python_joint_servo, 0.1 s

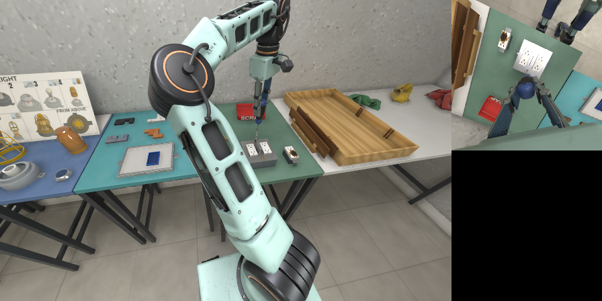R joints -34 47 -94 83 45 97 93, 486 -152 224, -2 -4 -100, -56 83 -2, 31. Torso joints 261. Base. Camera -2 114 549, 68 -18 -71, -26 -97 0
arm.servo_j([-0.594, 0.822, -1.641, 1.441, 0.789, 1.693, 1.618])
arm.gripper.move(0.031)
torso.move(0.261)
base.move(0.000, 0.000, 0.000)

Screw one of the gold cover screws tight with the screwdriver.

arm.servo_j([-0.624, 0.729, -1.561, 1.468, 0.699, 1.610, 1.160])
arm.gripper.move(0.001)
